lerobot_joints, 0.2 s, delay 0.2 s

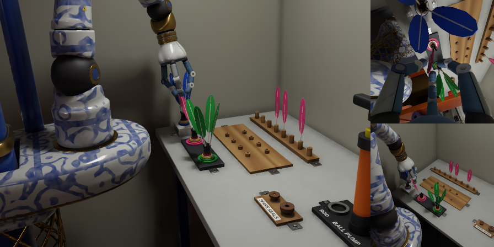R joints -52 8 -20 128 -17 47 97, 370 119 174, 12 -24 -96, 58 -77 26, 24, tips 0 -20 147, 17 10 147, -17 10 147. Torso joints 533. Base. Camera -19 -911 475, 34 88 -35, 92 -38 -6
{"j1.pos": -51.7, "j2.pos": 8.0, "j3.pos": -20.4, "j4.pos": 128.1, "j5.pos": -17.1, "j6.pos": 47.0, "j7.pos": 97.0, "grip.pos": 17, "thumb_x.pos": 0.0, "thumb_y.pos": -20.4, "thumb_z.pos": 147.2, "index_x.pos": 17.0, "index_y.pos": 10.0, "index_z.pos": 146.6, "middle_x.pos": -17.0, "middle_y.pos": 10.3, "middle_z.pos": 146.9, "t1.pos": 533.3, "forward.pos": 0.0, "left.pos": 0.0, "turn_left.pos": 0.0}

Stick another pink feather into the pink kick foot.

{"j1.pos": -52.2, "j2.pos": 6.1, "j3.pos": -20.0, "j4.pos": 127.0, "j5.pos": -17.2, "j6.pos": 50.1, "j7.pos": 97.2, "grip.pos": 17, "thumb_x.pos": 0.0, "thumb_y.pos": -20.5, "thumb_z.pos": 147.2, "index_x.pos": 17.0, "index_y.pos": 9.6, "index_z.pos": 146.7, "middle_x.pos": -17.5, "middle_y.pos": 10.7, "middle_z.pos": 147.0, "t1.pos": 533.4, "forward.pos": -0.1, "left.pos": 0.0, "turn_left.pos": 0.0}
